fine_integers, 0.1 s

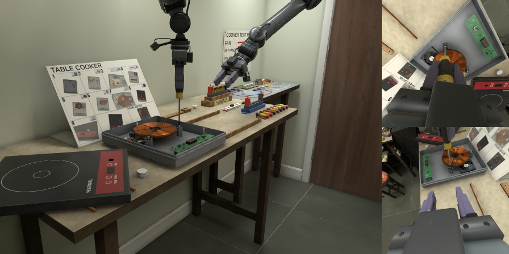R 399 -36 990, 6 84 -55, 100 -7 0, 46. L 443 181 1005, 0 1 -100, -63 78 1, 31. Base. Camera -270 1019 1195, 59 -75 -30, -78 -62 2
39900,-3606,99020,-16844,-15707,-9116,4615,44297,18051,100532,-10421,29611,129,3106,0,0,0

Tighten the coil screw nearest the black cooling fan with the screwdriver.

39915,-3622,99019,-16827,-15688,-9132,4615,44246,18001,100531,-17507,26087,136,0,-2,-4,4
